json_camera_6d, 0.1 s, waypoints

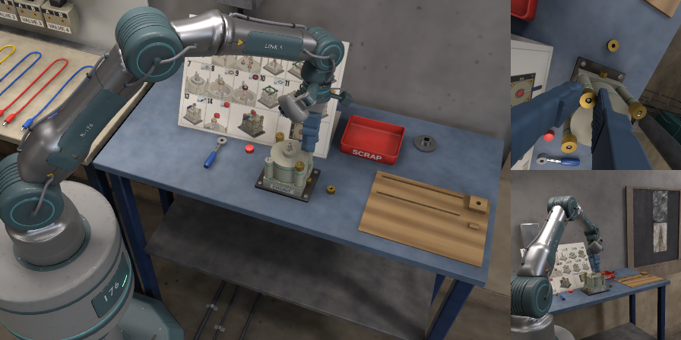R 128 -60 1318, -5 80 60, -28 56 -78, 18. Base. Camera 1055, -1 -67 -75
{"arm": {"position": [0.128, -0.060, 1.318], "rotation": [0.959, 0.206, -0.193, -0.277, 0.563, -0.779], "gripper": 0.018}, "base": [0.000, 0.000, 0.000]}

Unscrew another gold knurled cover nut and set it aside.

{"arm": {"position": [0.133, -0.059, 1.318], "rotation": [0.987, -0.123, 0.103, 0.156, 0.581, -0.799], "gripper": 0.001}, "base": [0.000, 0.000, 0.000]}
